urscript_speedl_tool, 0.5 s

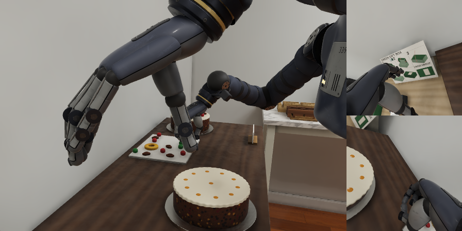R 50 319 853, 0 100 -1, -97 0 -26, 0, tips 18 38 107, 20 51 108, 6 44 74, -10 40 66, -22 39 59. L -38 109 287, 0 100 0, 99 0 14, 96, tips 15 12 123, 21 -106 124, 4 -106 125, -13 -107 122, -28 -104 102. Base. Camera 440, 0 26 97, 100 -1 0

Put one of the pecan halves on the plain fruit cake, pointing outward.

speedl(in_tool([-0.032, -0.014, 0.009, 0.01, -0.01, 0.20]), a=5) # right
rq_move(221) # right
set_thumb([-0.002, -0.027, 0.001]) # right
set_index([-0.006, 0.035, -0.001]) # right
set_middle([0.000, 0.000, 0.000]) # right
set_ring([0.000, 0.000, 0.000]) # right
set_little([0.000, 0.000, 0.000]) # right
speedl(in_tool([0.000, 0.000, 0.000, 0.00, 0.00, 0.00]), a=5) # left
rq_move(0) # left
set_thumb([0.000, 0.000, 0.000]) # left
set_index([0.000, 0.000, 0.000]) # left
set_middle([0.000, 0.000, 0.000]) # left
set_ring([0.000, 0.000, 0.000]) # left
set_little([0.000, 0.000, 0.000]) # left
set_base([0.000, 0.000, 0.000])
